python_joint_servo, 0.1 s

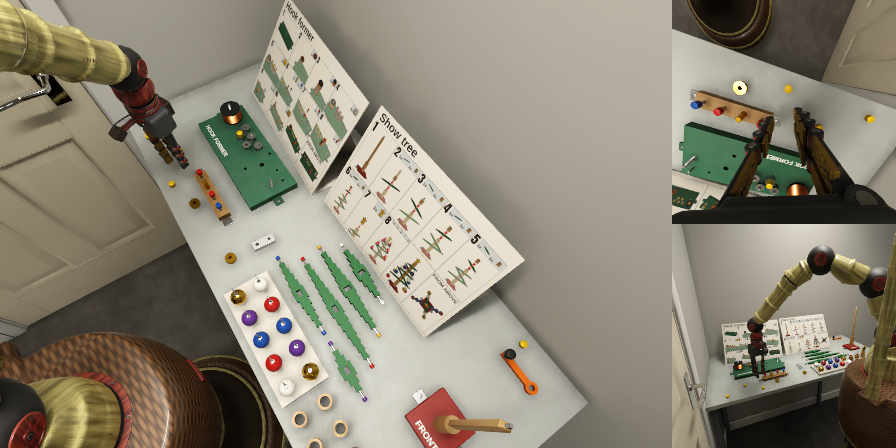R joints -45 25 32 82 -1 41 35, 468 435 83, 1 -1 -100, -18 98 -1, 32. Torso joints 244. Base. Camera 350 -272 877, 32 33 -89, 73 -69 1
arm.servo_j([-0.785, 0.435, 0.555, 1.424, -0.016, 0.719, 0.613])
arm.gripper.move(0.032)
torso.move(0.244)
base.move(0.000, 0.000, 0.000)

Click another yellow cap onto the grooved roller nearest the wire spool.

arm.servo_j([-0.824, 0.404, 0.583, 1.472, -0.005, 0.679, 0.860])
